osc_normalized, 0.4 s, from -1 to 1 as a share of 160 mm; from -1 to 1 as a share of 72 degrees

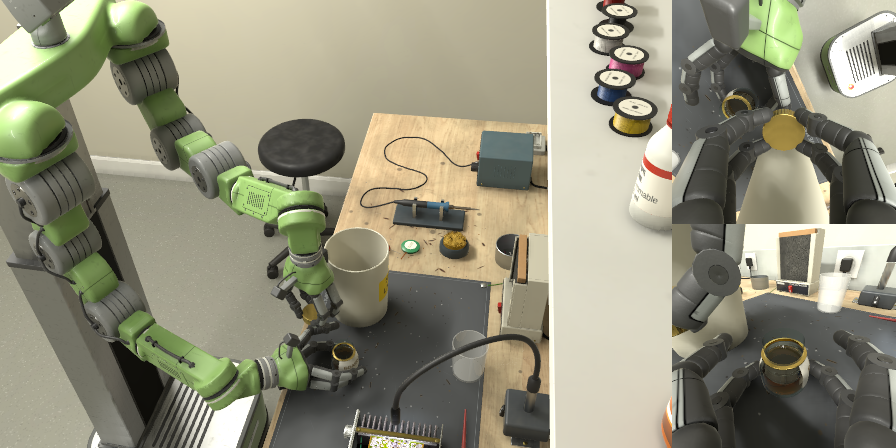R 599 -206 34, 78 58 -22, 60 -80 0, 106, tips 18 -62 147, 18 60 147, -18 32 148, -18 -31 148. L 533 -172 108, 0 0 -100, -88 48 0, 21, tips 19 18 145, 18 -19 145, -18 -21 145, -18 20 145. Camera 829 -1018 1119, -20 72 -66, 97 22 -6

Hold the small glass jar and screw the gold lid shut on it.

[-0.258, 0.003, -0.002, -0.001, 0.002, 0.040, -0.69, 0.000, 0.000, 0.000, 0.000, 0.000, 0.000, 0.000, 0.000, 0.000, 0.000, 0.000, 0.000, 0.000, 0.000, 0.000, 0.000, 0.000, 0.000, 0.91, 0.000, 0.000, 0.000, 0.000, 0.000, 0.000, 0.000, 0.000, 0.000, 0.000, 0.000, 0.000]
